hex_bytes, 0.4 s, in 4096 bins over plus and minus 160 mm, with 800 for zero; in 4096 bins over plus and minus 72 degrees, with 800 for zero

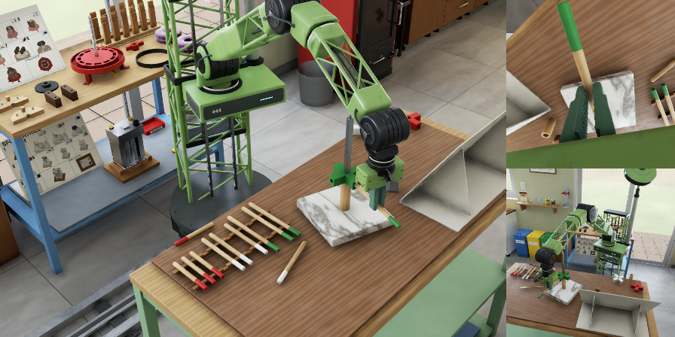R 280 1009 1223, 0 100 1, -90 0 -43, 11. Base. Camera 1972, -2 58 81, 100 4 0

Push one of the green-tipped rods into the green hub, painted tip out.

7908037FE800800800FF8800800800
